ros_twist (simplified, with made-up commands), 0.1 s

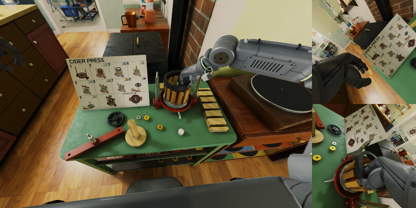R 494 -186 188, -3 -12 -99, 71 70 -10, 2, tips 13 33 103, 17 52 104, 3 42 104, -11 46 102, -23 51 91. L 481 399 341, 0 0 -100, -98 20 0, 20, tips 12 -23 105, 20 -55 106, 5 -56 105, -8 -33 56, -18 -33 50. Base. Head -6 52. Camera 129 -7 540, 62 -6 -78, -10 -99 0

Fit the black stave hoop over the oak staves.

right_twist: {linear: {x: -0.024, y: -0.005, z: -0.012}, angular: {x: -0.07, y: -0.09, z: 0.00}}
right_gripper: {position: 0.000}
right_thumb: {thumb_x: 0.000, thumb_y: 0.000, thumb_z: 0.000}
right_index: {index_x: 0.000, index_y: 0.000, index_z: 0.000}
right_middle: {middle_x: 0.000, middle_y: 0.000, middle_z: 0.000}
right_ring: {ring_x: 0.000, ring_y: 0.000, ring_z: 0.000}
right_little: {little_x: 0.000, little_y: 0.000, little_z: 0.000}
left_twist: {linear: {x: 0.000, y: 0.000, z: 0.000}, angular: {x: 0.00, y: 0.00, z: 0.00}}
left_gripper: {position: 0.020}
left_thumb: {thumb_x: 0.000, thumb_y: 0.000, thumb_z: 0.000}
left_index: {index_x: 0.000, index_y: 0.000, index_z: 0.000}
left_middle: {middle_x: 0.000, middle_y: 0.000, middle_z: 0.000}
left_ring: {ring_x: 0.000, ring_y: 0.000, ring_z: 0.000}
left_little: {little_x: 0.000, little_y: 0.000, little_z: 0.000}
cmd_vel: {linear: {x: 0.000, y: 0.000}, angular: {z: 0.00}}
head: {pan: 0.00, tilt: 0.00}
